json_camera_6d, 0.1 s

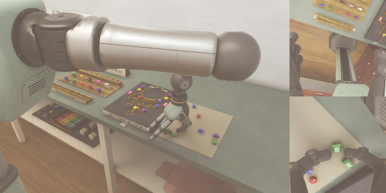R 115 145 858, -4 86 51, -96 10 -25, 18, tips 0 -19 129, 23 103 129, 0 17 131, -23 103 129. L -373 -462 936, 1 85 52, 94 17 -29, 126, tips 0 76 145, 23 -74 147, 0 -74 147, -23 -74 147. Base. Camera 589, -1 -85 -53
{"right": {"position": [0.115, 0.145, 0.858], "rotation": [0.271, 0.503, -0.821, -0.962, 0.104, -0.253], "gripper": 0.018, "thumb": [0.000, -0.019, 0.129], "index": [0.023, 0.103, 0.129], "middle": [0.000, 0.017, 0.131], "ring": [-0.023, 0.103, 0.129]}, "left": {"position": [-0.373, -0.462, 0.936], "rotation": [0.334, -0.498, 0.800, 0.943, 0.166, -0.290], "gripper": 0.126, "thumb": [0.000, 0.076, 0.145], "index": [0.023, -0.074, 0.147], "middle": [0.000, -0.074, 0.147], "ring": [-0.023, -0.074, 0.147]}, "base": [0.000, 0.000, 0.000]}

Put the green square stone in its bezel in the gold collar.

{"right": {"position": [0.115, 0.149, 0.860], "rotation": [0.271, 0.502, -0.821, -0.962, 0.104, -0.254], "gripper": 0.018, "thumb": [0.000, -0.019, 0.129], "index": [0.023, 0.103, 0.129], "middle": [0.000, 0.017, 0.130], "ring": [-0.023, 0.102, 0.129]}, "left": {"position": [-0.373, -0.462, 0.936], "rotation": [0.334, -0.499, 0.800, 0.943, 0.165, -0.290], "gripper": 0.126, "thumb": [0.000, 0.076, 0.145], "index": [0.023, -0.074, 0.147], "middle": [0.000, -0.074, 0.147], "ring": [-0.023, -0.074, 0.147]}, "base": [0.000, 0.000, 0.000]}
